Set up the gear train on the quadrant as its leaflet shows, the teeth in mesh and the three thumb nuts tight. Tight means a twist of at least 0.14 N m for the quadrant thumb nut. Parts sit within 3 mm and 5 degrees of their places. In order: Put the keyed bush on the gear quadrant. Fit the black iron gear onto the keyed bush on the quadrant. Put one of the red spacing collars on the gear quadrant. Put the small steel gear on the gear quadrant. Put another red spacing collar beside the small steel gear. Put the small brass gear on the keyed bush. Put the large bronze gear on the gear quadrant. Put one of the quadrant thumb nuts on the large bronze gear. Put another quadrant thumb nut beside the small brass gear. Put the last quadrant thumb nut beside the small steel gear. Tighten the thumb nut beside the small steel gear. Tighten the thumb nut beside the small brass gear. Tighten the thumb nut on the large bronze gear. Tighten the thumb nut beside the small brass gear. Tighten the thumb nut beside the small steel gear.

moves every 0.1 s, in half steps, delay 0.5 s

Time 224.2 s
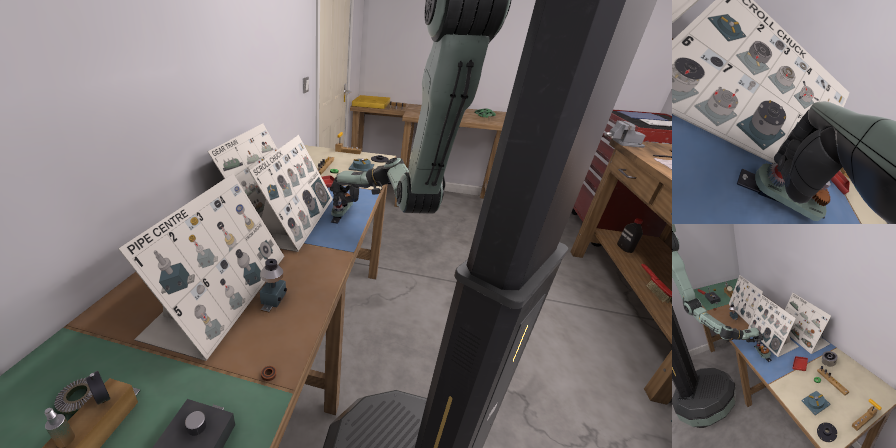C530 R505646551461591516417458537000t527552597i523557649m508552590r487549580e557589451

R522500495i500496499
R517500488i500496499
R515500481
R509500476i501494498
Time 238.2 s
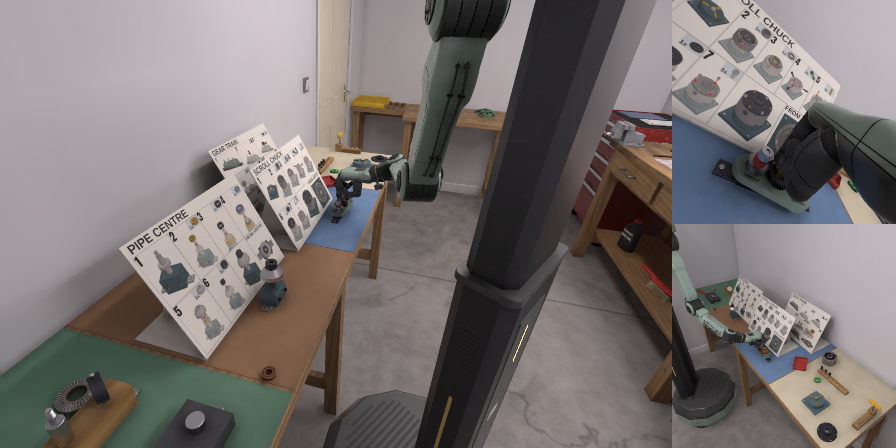C530 R508646560461591517417458537000t527553597i523557649m508552590r487549580e557586461

R525500497i500497499
R523500491i501496499
R518500484
R512502476i501494498
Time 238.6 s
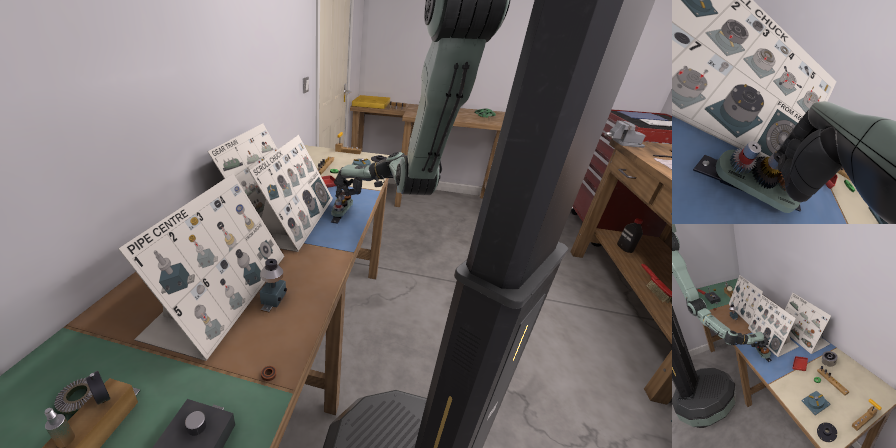C530 R511646566461591517417458537000t527553597i522562650m508552590r487549580e558584466

R504502470i501494498
R494502469i501494498
R482502468i500498499
R478500479i500501500
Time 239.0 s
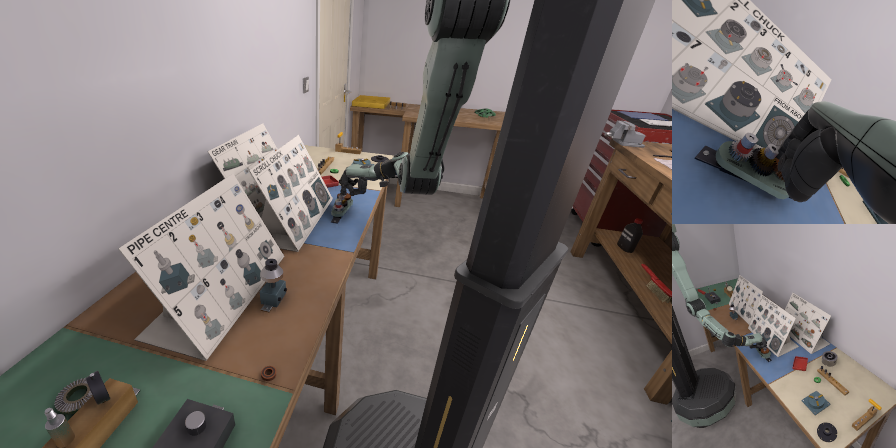C530 R516645565461591518418458537000t527553597i522562650m508552590r487549580e560585465

R479500491
R480502499
R481502508i499505502
R483500515
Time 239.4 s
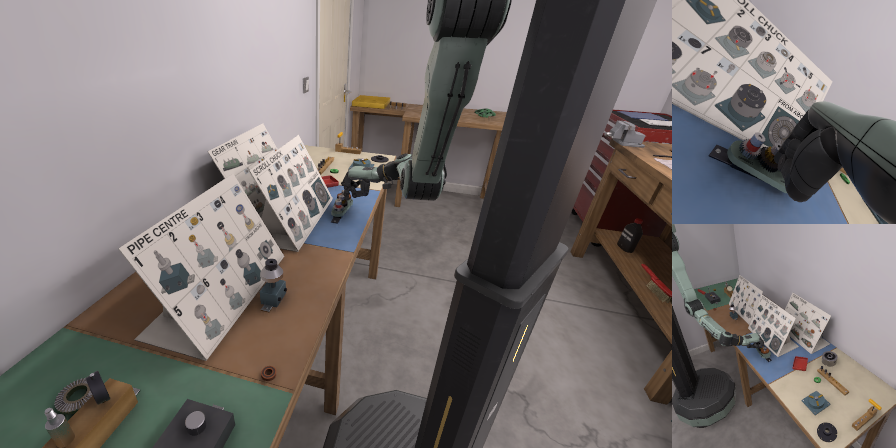C530 R515646560461591518417458537000t527553597i524554647m508552590r487549580e559587460

R488498518i499507503
R492498516
R497498516
Ri499506502
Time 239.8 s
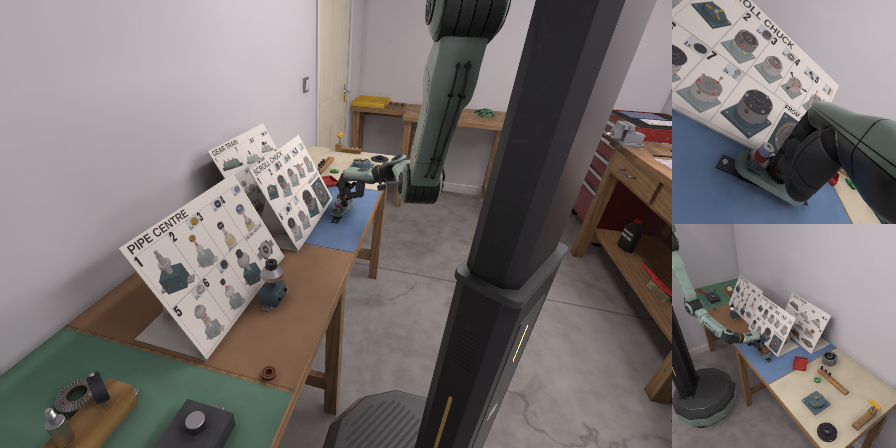C530 R511646559461591517417458537000t527553597i525550646m508552590r487549580e558587459

Ri499502501
Ri499502500
R505498507
R505498517i500498499
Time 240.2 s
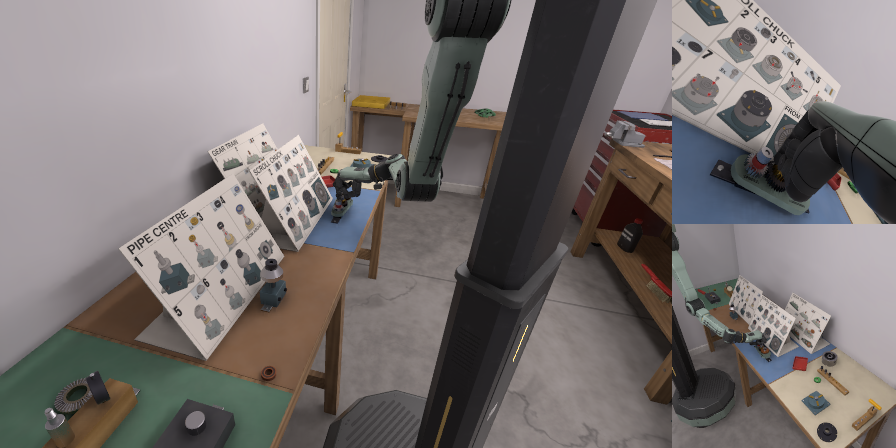C530 R508646560461591517417458537000t527553597i524554647m508552590r487549580e557586461

R508498525i499500500
R514498524i501491497
R519498518i502489496
R524498512i502487495
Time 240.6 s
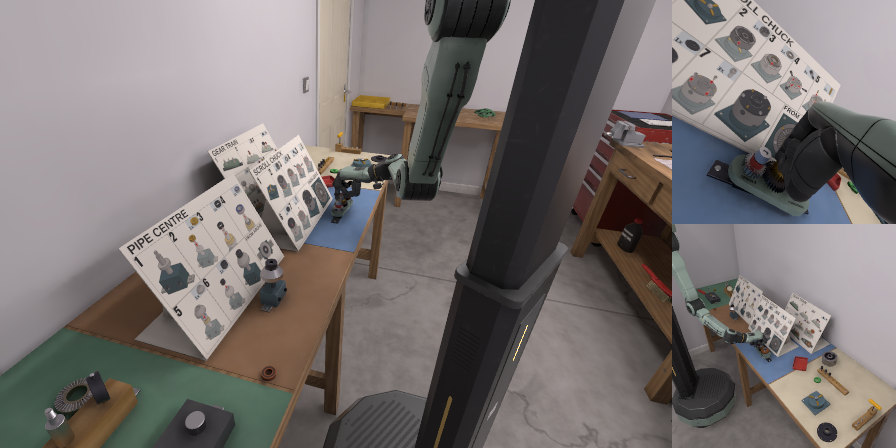C530 R508646561461591517417458537000t527553597i523559649m508552590r487549580e557586461

R523500503i502487495
R517500498i502486494
R509500495i502490496
Ri502489495
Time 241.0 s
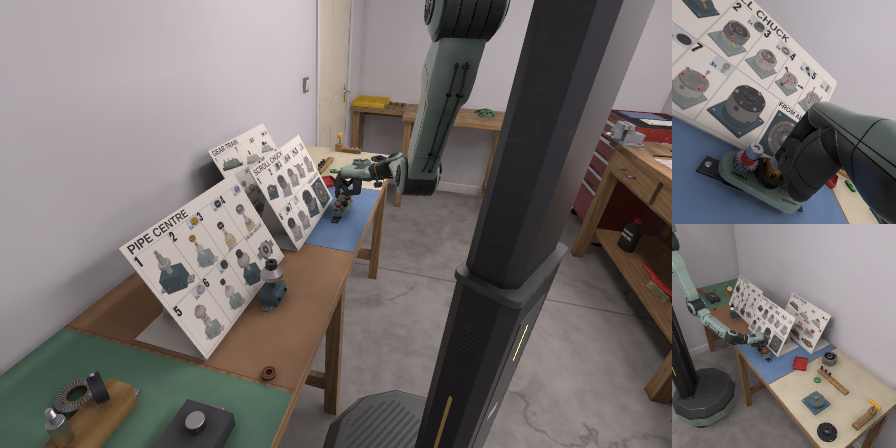C530 R510646565461591517417458537000t527553597i523561650m508552590r487549580e558585465

R499500492i502491496
Ri501493497
hold
Ri500496498
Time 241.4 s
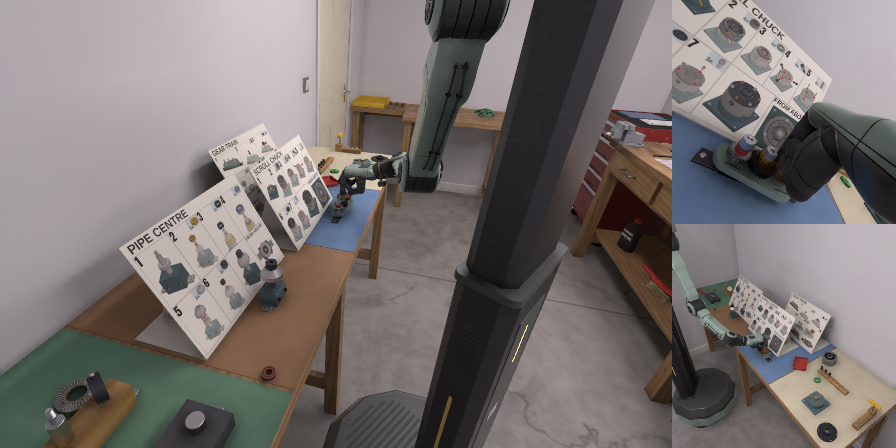C530 R514646567461590518418457537000t527553597i524552647m508552590r487549580e559584467

Ri501495497
Ri500498499
Ri500501500
R500502500
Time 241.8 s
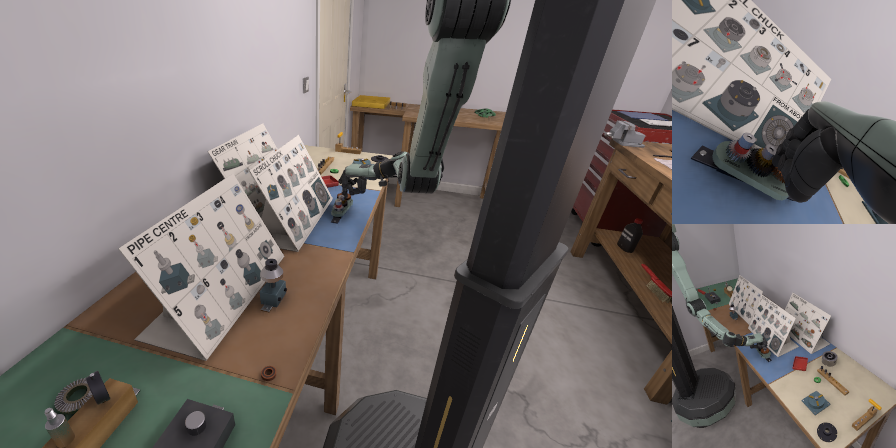C530 R514645567461591518417458537000t527552597i526544643m508552590r487549580e559584467

R505502497i499502501
R506502492i499503502
R508500491i498503502
R508500491i498505503
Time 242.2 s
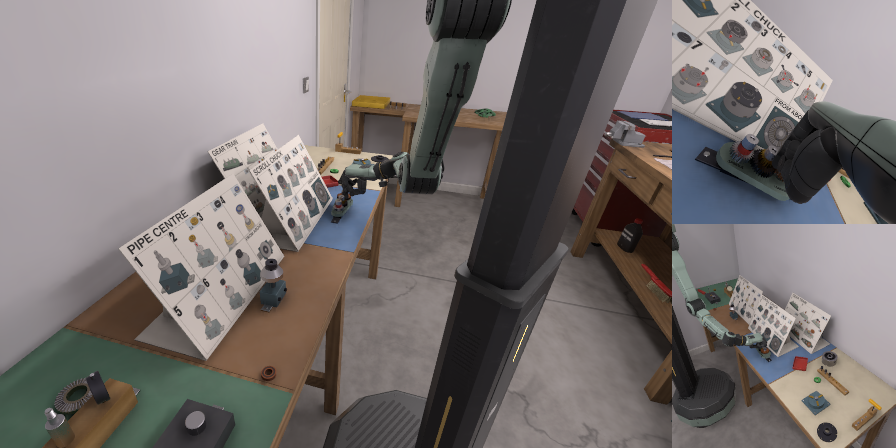C530 R514645566461591518417458537000t527552597i526543642m508552590r487549580e559584466

R506500492i497505502
R505500491i498504501
R502498488i498503500
R500500487
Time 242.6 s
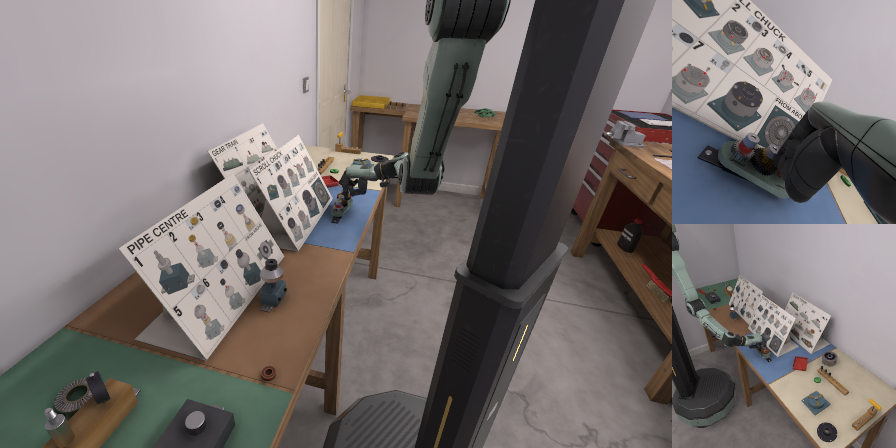C530 R515646565461591517417458537000t527552597i525546644m508552590r487549580e559584466

R497500487i498502501
R496500489i497503501
R495500491i498501501
R494500492i499499499
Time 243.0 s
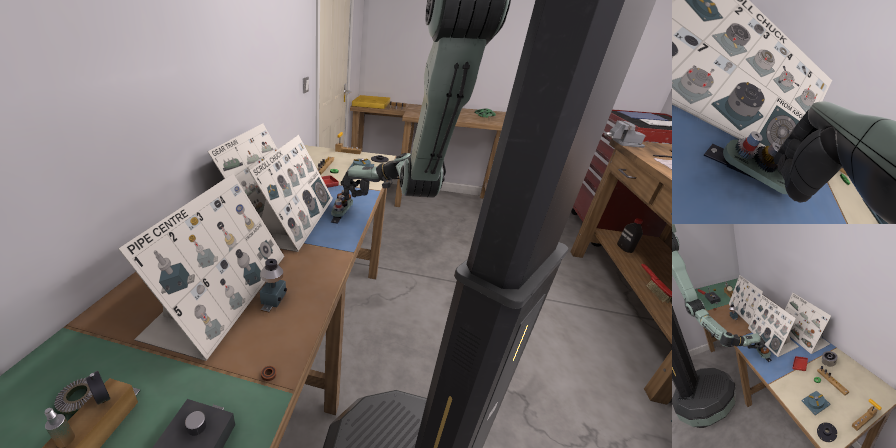C530 R516646563461591517417458537000t527553597i524552646m508552590r487549580e560585464

R492500494i499498499
R492500494i500497499
R491500495i499503502
R490500497i499505502
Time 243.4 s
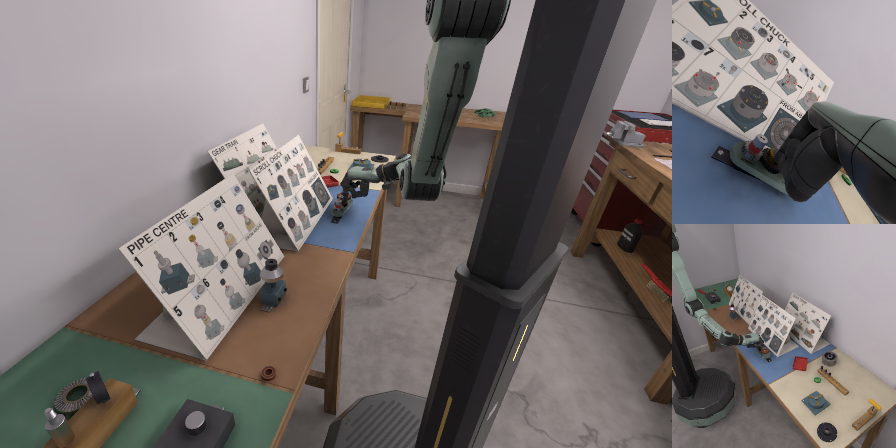C530 R516646560461591517417458537000t527553597i524554647m508552590r487549580e559587460

R488500498
R487498500i499506502
R485498506i499504501
R485498509
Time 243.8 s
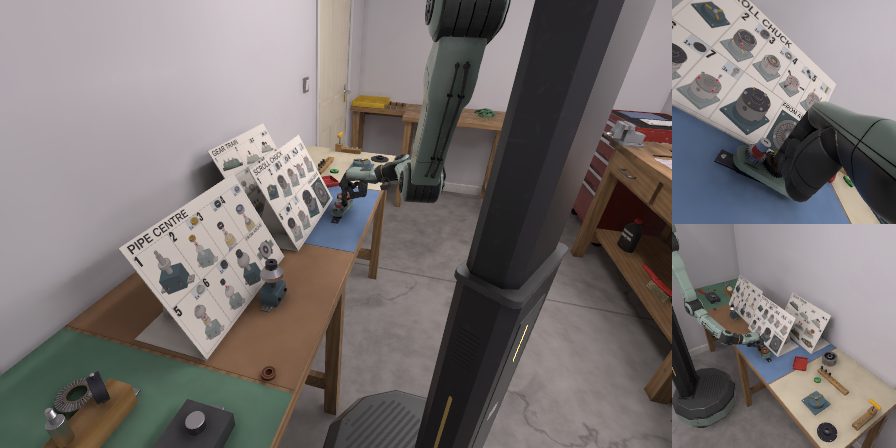C530 R514646559461591517417458537000t527553597i524552647m508552590r487549580e559587459

R488498511
R493498512i499505502
R494498513
R495498516i499505502
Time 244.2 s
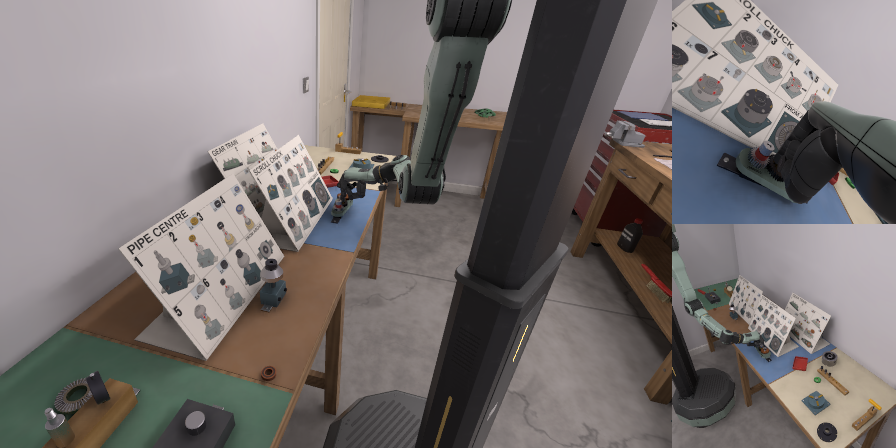C530 R512646558461591517417458537000t527552597i524553647m508552590r487549580e558587458

R496498517i499507502
R499498520
R502498523i499507502
R504498524
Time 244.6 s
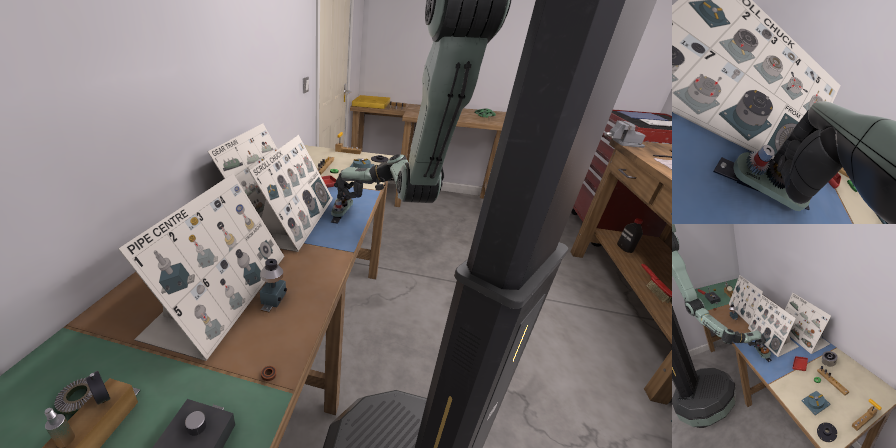C530 R509646559461591517417458537000t527552597i524555648m508552590r487549580e558587460

R506498518i499502501
R507498511i499502501
R506498508
R506498508i499502500
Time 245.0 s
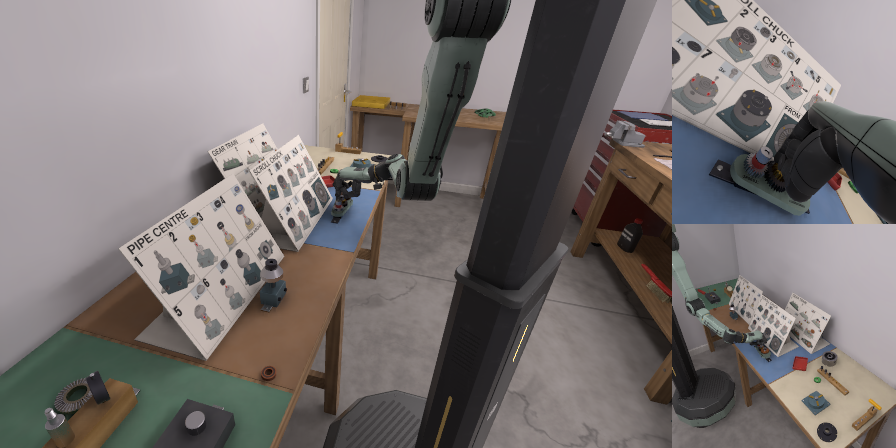C530 R508646561461591517417458537000t527553597i523560650m508552590r487549580e557586462

R508500506i500498500
R509502505i500496499
R510500503i501495499
R512498502i500497499
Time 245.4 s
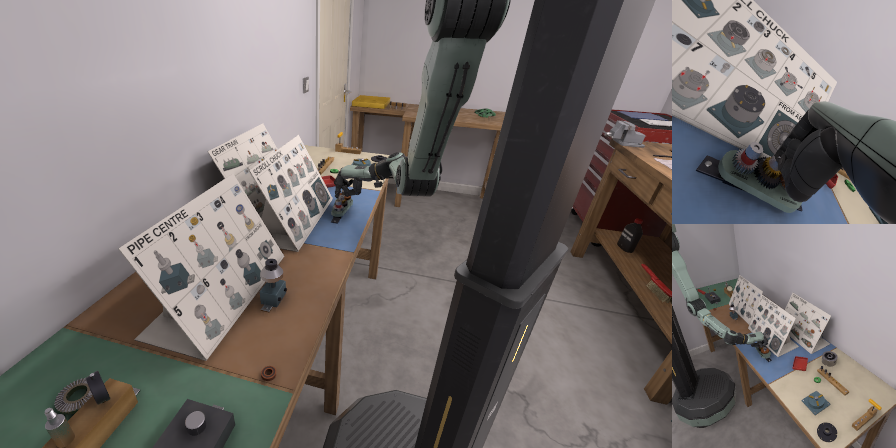C530 R510646565461591517417458537000t527553597i522564651m508552590r487549580e558585465

R511500499i501496499
R513500497
R511500496i501495498
R511502493i501492498
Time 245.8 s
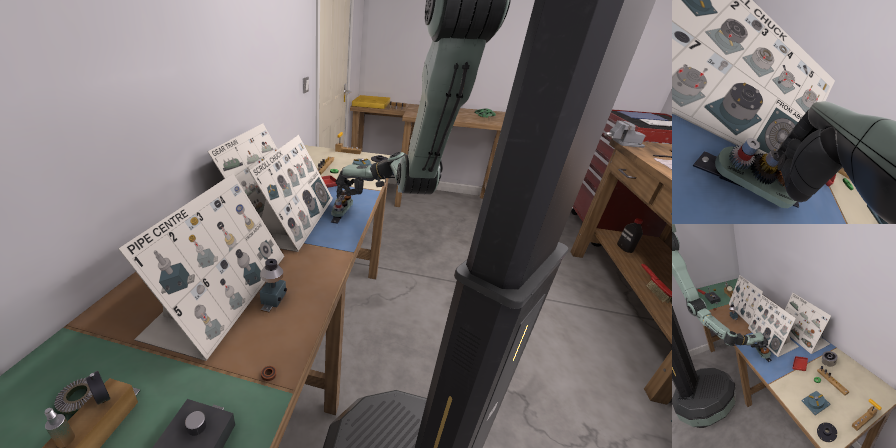C530 R512646566461591517417458537000t527553597i522563651m508552590r487549580e558584466

R510502490i501489497
R509500486i502486495
R505500484i501492497
R503500484i501496499
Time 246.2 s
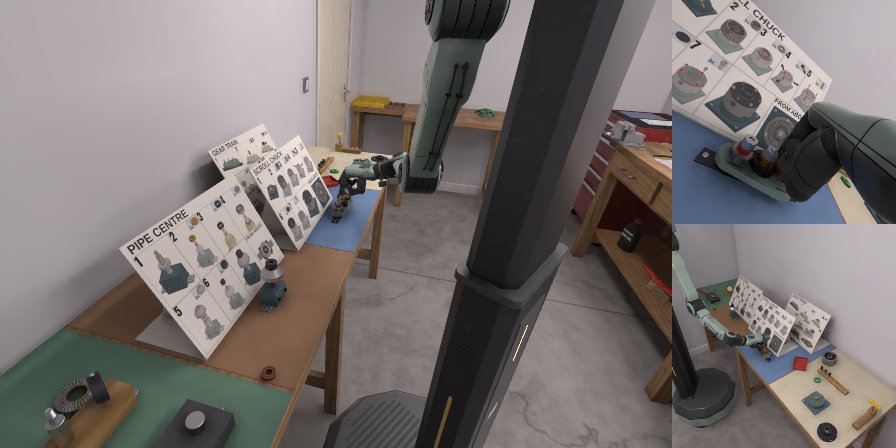C530 R514645566461591518417457537000t527553597i522564651m508552590r487549580e559584467

R500500487i500497499
R496502486
R494502485i500499500
R496500486
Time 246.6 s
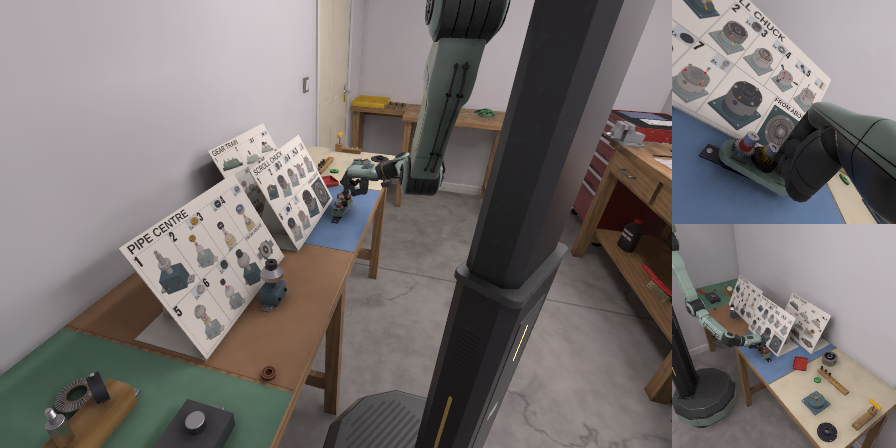C530 R516646564461591518417458537000t527552597i524555648m508552590r487549580e560585464

R493500489i500501500
R495500493i500501500
hold
hold
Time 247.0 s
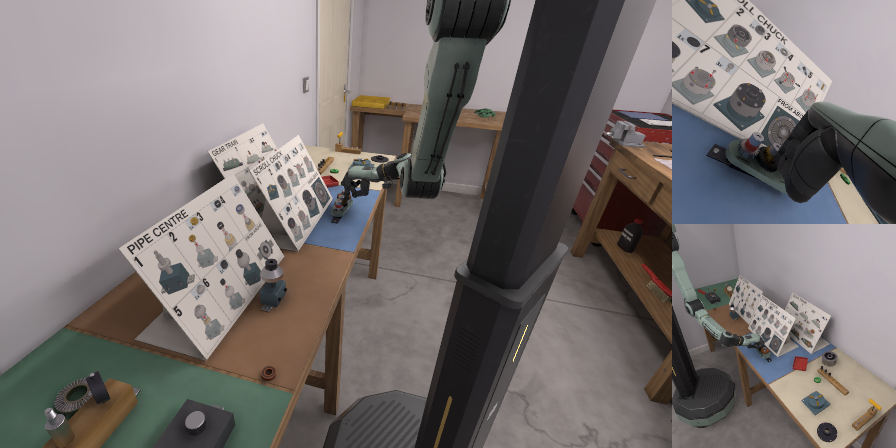C530 R516646562461591517417458537000t527552597i524553648m508552590r487549580e560586462

R500498500i499502501
R504496498
R507490495i499503501
R505478497i499503501
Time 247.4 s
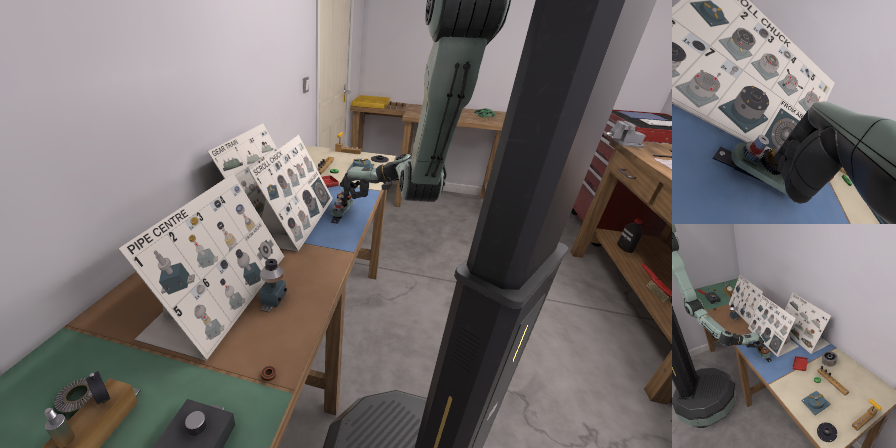C530 R516646560461591517417458537000t527552597i524554648m508552590r487549580e559587460

R504470501i500502501
R507476516i500501500
R512486536
R516494547
R518504551i500499500
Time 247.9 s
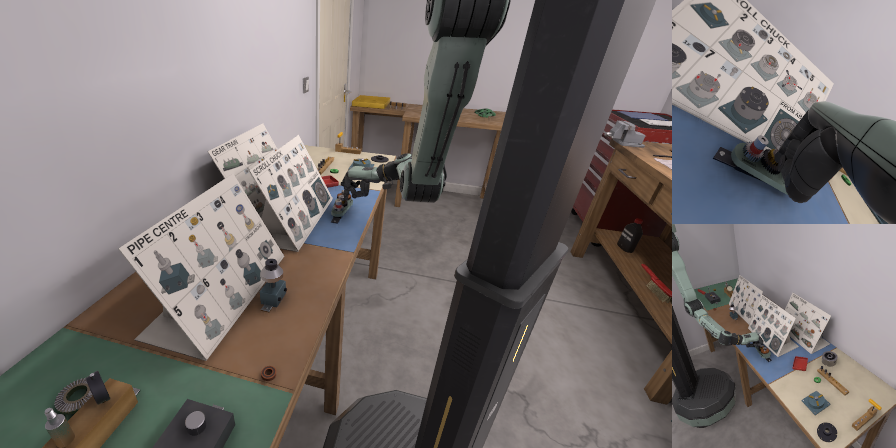C530 R517644559461591517417458537000t527552597i523557649m508552590r487549580e560587459

R513516534i500499500
R506524515
R500524503i500499500
R498520499i500501500
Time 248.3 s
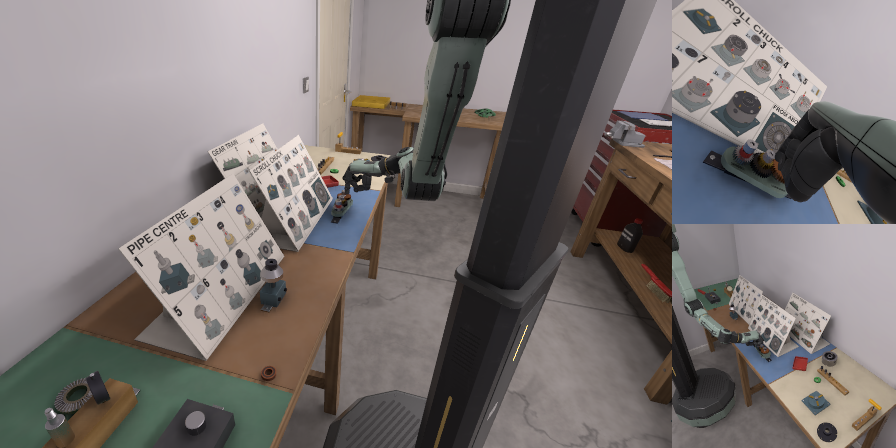C530 R518640563461591518417458537000t527553597i523558649m508552590r487549580e560586463

R487512494i500501500
R476504491i500501500
R475500490i500499500
R475500490i499503501
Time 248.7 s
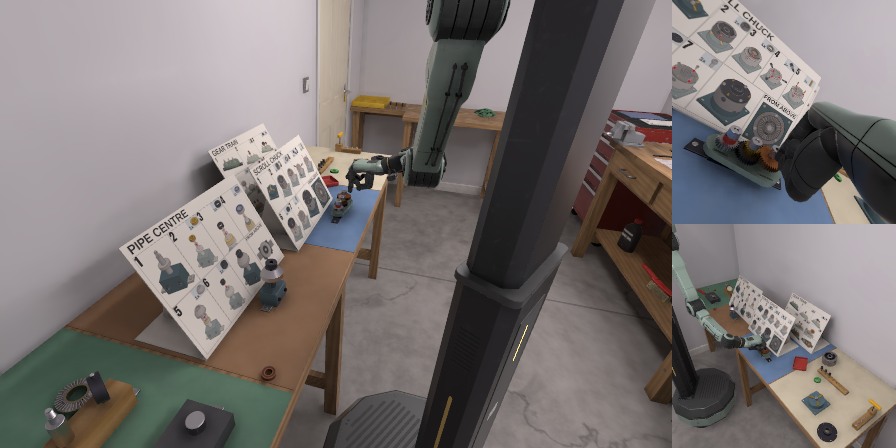C530 R521643571461591517417457537000t527553597i523558649m508552590r487549580e562581472

R474500497i499504502
R474500507i499506502
R479498519
R487498525i499505502
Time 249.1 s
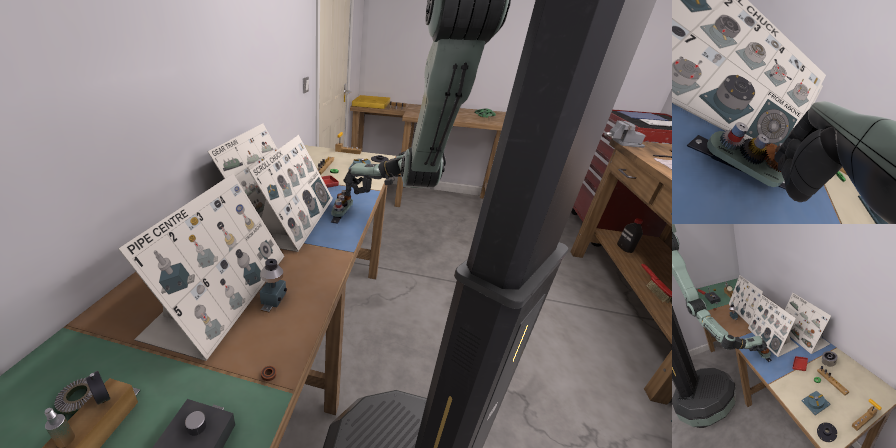C530 R518646570461591517417458537000t527553597i524554647m508552590r487549580e560582471

R497498529i499505502
R507498529i499505502
R514498524
R520498519i500499500
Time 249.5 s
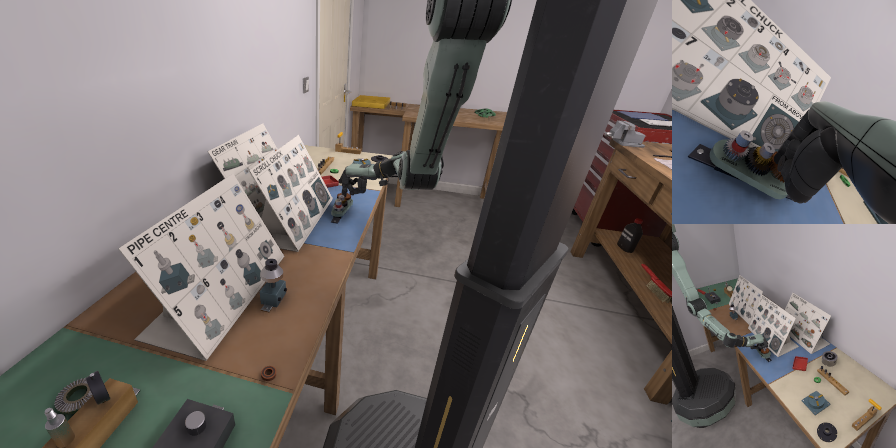C530 R513646569461591517417458537000t527552597i524554648m508552590r487549580e559582471

R522498511i500497499
R522498502
R521500494
R521502486i501495498
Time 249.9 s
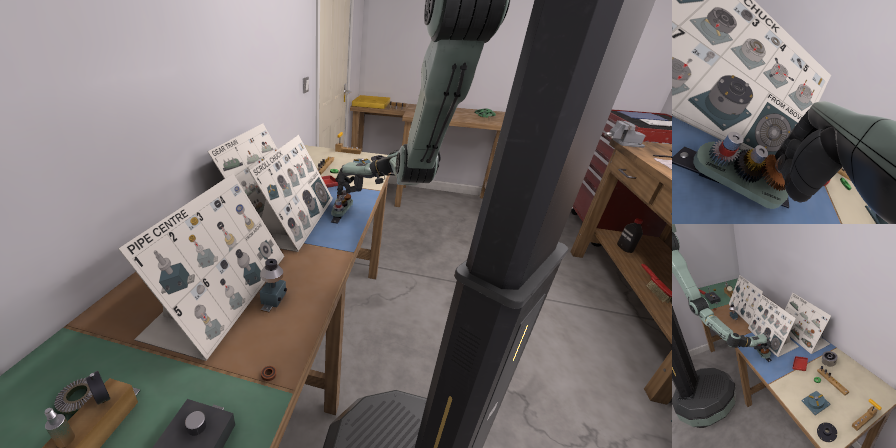C530 R512646574461591517417458537000t527553597i522562650m508552590r487549580e559579477

R515502479i501494498
R507500472i501495499
R497500472
R487502471
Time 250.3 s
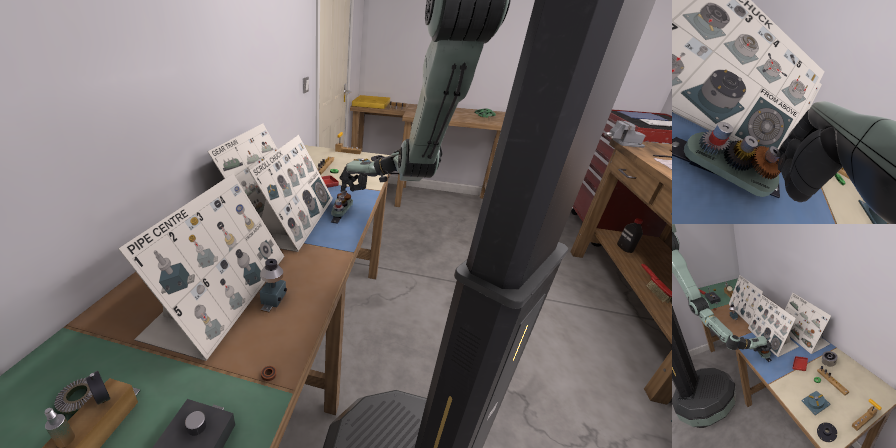C530 R516645577461591518417457537000t527553597i522563650m508552590r487549580e561578479

R482502478
R480500486i499502501
R478500495i499504501
R477500502i499505502
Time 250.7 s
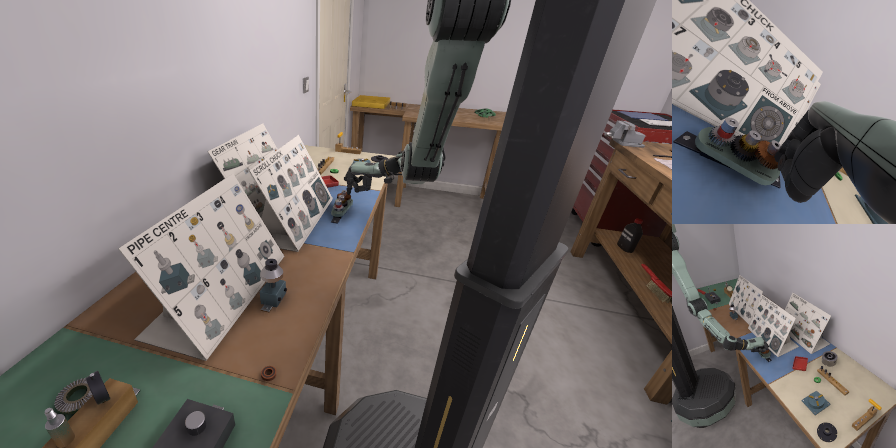C530 R520645574462591518418458537000t527553597i523556648m508552590r487549580e562580475

R480500512i499507503
R482500519i498508503
R487498525i498509503
R496498530i498507502
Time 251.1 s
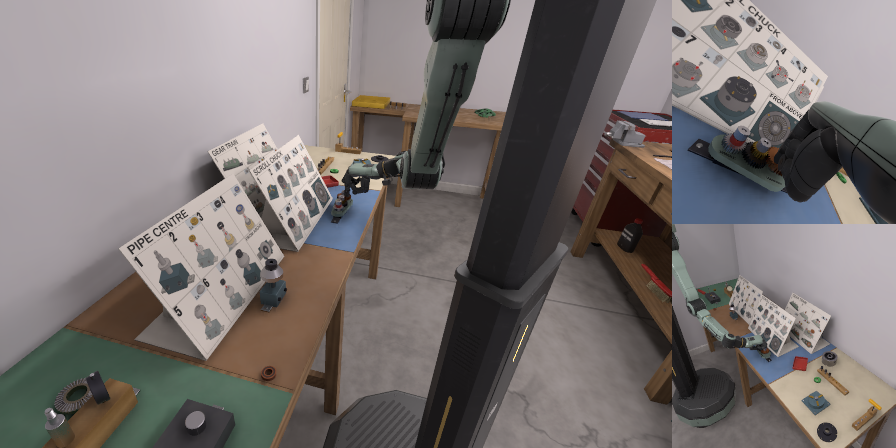C530 R517646569462591518417458537000t527553597i524552647m508552590r487549580e560582470

R509498530i499505502
R517498527i499504501
R522498518i500501500
R522498508i500498499
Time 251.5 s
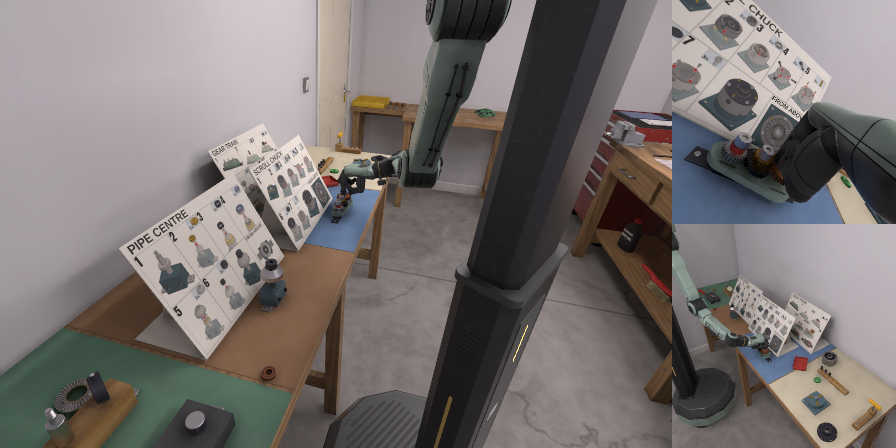C530 R512646569461591517417458537000t527552597i524554648m508552590r487549580e559582471

R520498501
R521500494i501495499
R519500487i501494498
R512500479
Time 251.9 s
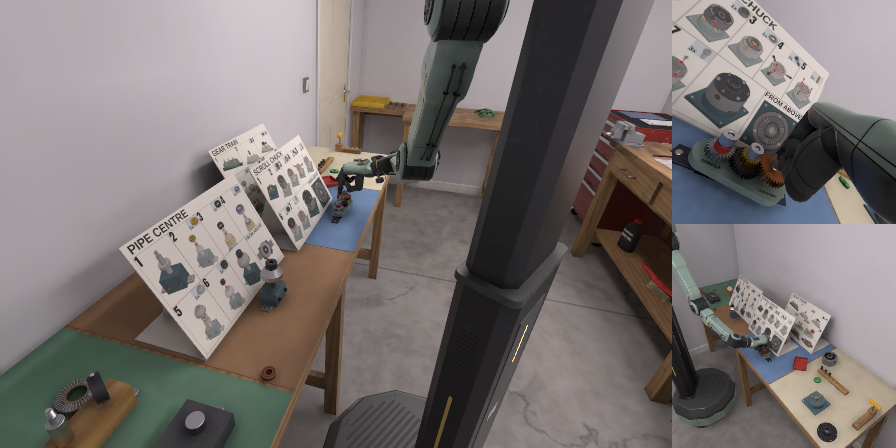C530 R513646575461591517417458537000t527553597i522563650m508552590r487549580e559578478

R504502473i501491497
R497502469i501494498
R484502469i501496499
R476502473i499502501
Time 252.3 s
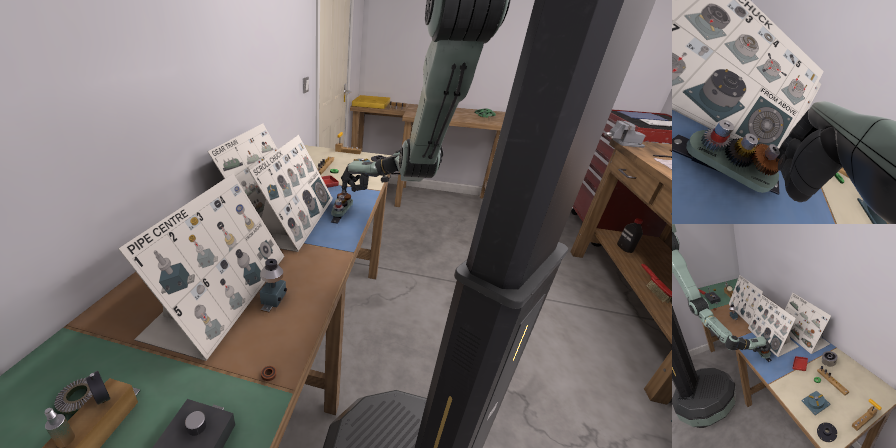C530 R518646576461591518417458537000t527553597i522566651m508552590r487549580e561578478

R477500487i500502500
R477502497i500502500
R479502506
R481500513i499504502
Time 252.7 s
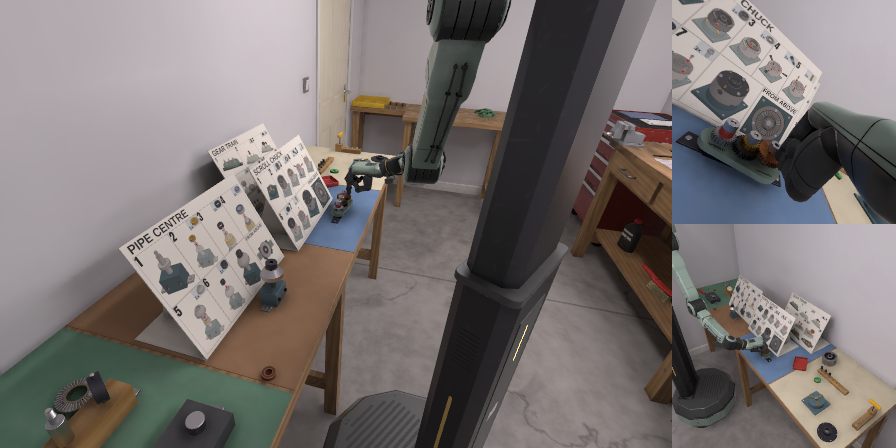C530 R520646572461591518418458538000t527553597i524555648m508552590r487549580e561581472

R485498519
R490498525i499504502
R498498532
R507498536
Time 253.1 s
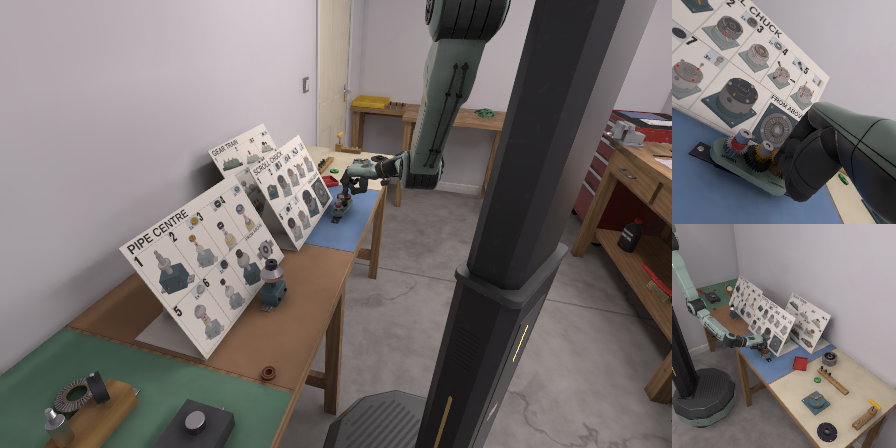C530 R514646569461591517417458537000t527553597i525551646m508552590r487549580e559582470

R518498538
R528498541
R538498542
R544498541
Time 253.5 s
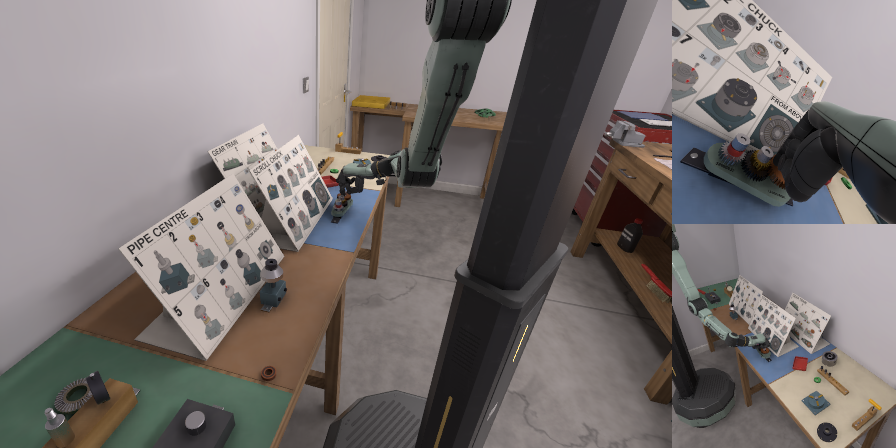C530 R511646570461591516417458537000t527553597i525545643m508552590r487549580e558580474

R547498538
R546496535
R540496530i499501501
R528496523i499501501
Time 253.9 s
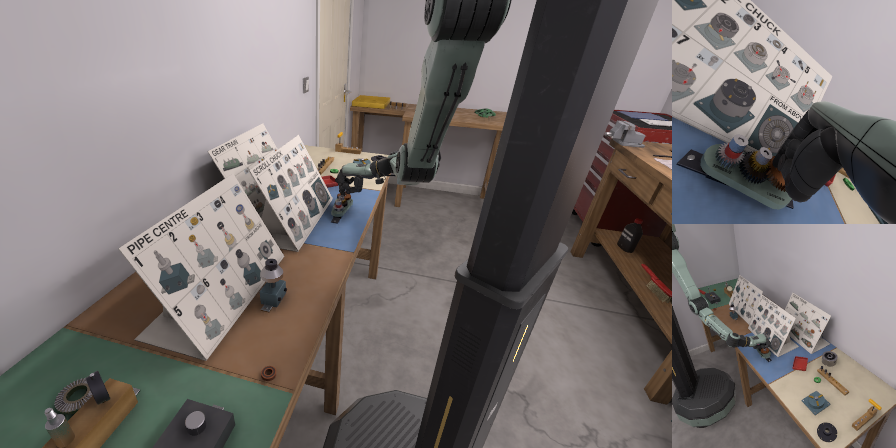C530 R511646570460591515417458537000t527553597i525546643m508552590r487549580e559579476

R497506487i499503502
R482498475i499504502
R475496474
R476498485i499504501
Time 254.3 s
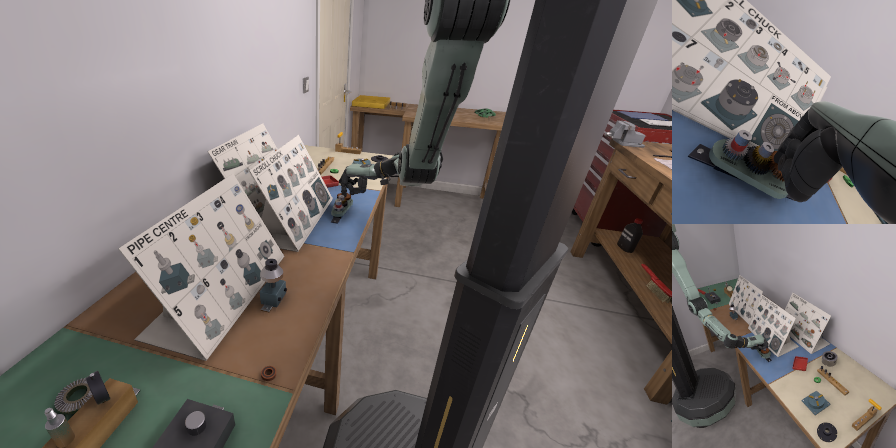C530 R515646569460591515417458536000t527553597i525550645m508552590r487549580e560580475

Ri499505502
Ri499504501
R502500507
R503500505i499505502
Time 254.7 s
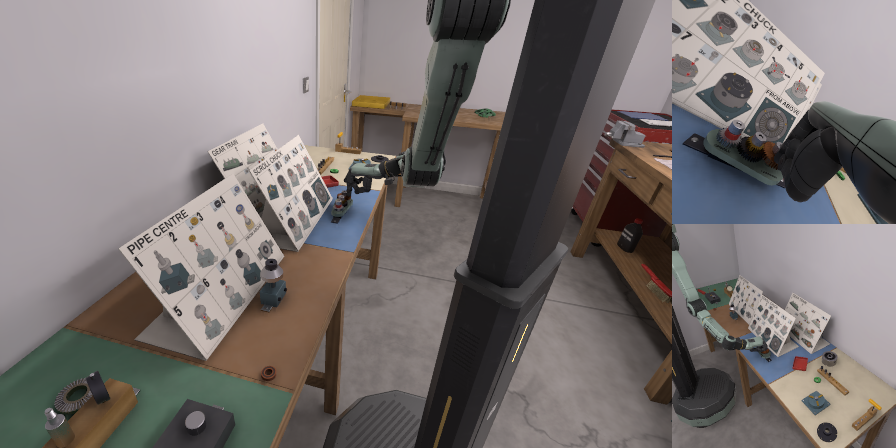C530 R519646571461591517418458537000t527553597i524554648m508552590r487549580e561581472

hold
R495500509i499505502
R486500514
R482500519
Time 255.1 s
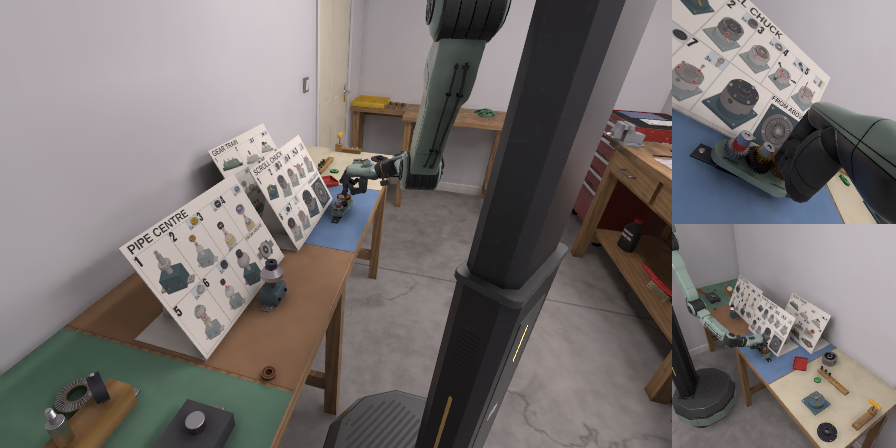C530 R515646568461591517417458537000t527552597i524555648m508552590r487549580e560583469

R485500524i498508503
R493500528i499508502
R503498531i499506502
R511498527i500499500
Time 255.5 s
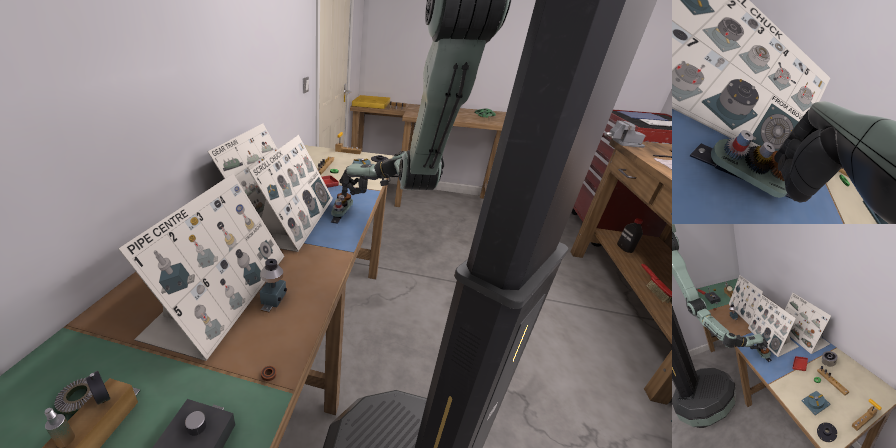C530 R515646568461591517417458537000t527553597i524555648m508552590r487549580e560582470

R516498518i500499500
R518498510i500501500
R517500504i500498499
R514500501i501496499
